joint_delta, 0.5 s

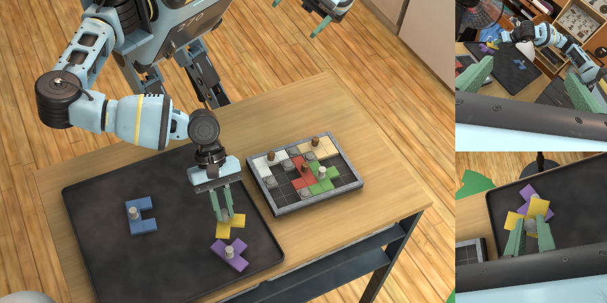R joints 130 62 -108 108 -124 70 78, 601 -383 922, 56 -23 -80, -38 -92 0, 17. L joints 67 31 -18 135 -91 58 13, 404 46 1125, 18 -98 -7, -91 -19 36, 110. Torso joints 378. Base. Camera 1064 -821 1984, -44 42 -79, 69 72 0

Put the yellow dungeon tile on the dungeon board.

R488516506486564364269483 L488501499499500497491500 T504 B500500500
